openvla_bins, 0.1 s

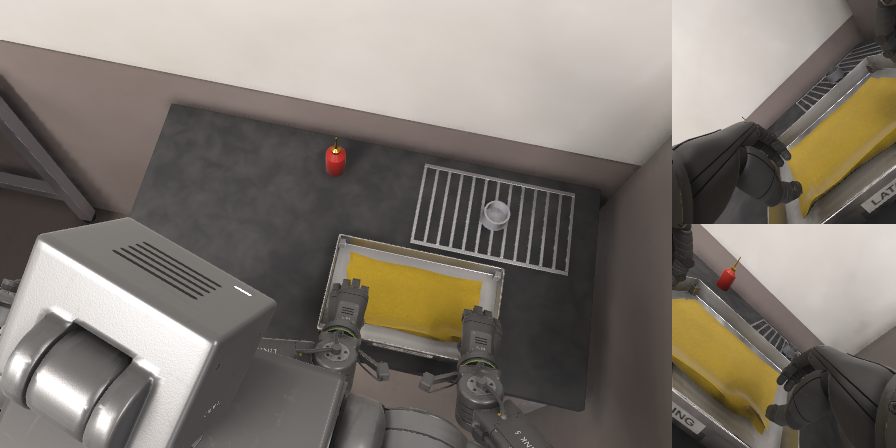R 229 189 1149, 5 12 99, 22 -97 11, 26, tips 13 20 105, 18 58 105, 4 59 105, -10 59 102, -23 61 92. L 37 148 1163, 5 12 99, -22 97 -11, 27, tips 12 -19 105, 18 -59 105, 3 -59 105, -11 -59 102, -23 -61 92. Base. Camera 1199, 1 -38 -92

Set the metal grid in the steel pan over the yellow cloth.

129 126 129 128 128 128 88 128 126 128 128 130 128 128 130 128 128 130 128 128 130 128 127 126 128 128 129 127 91 128 129 128 129 126 128 128 126 128 128 126 128 128 126 128 128 128 128
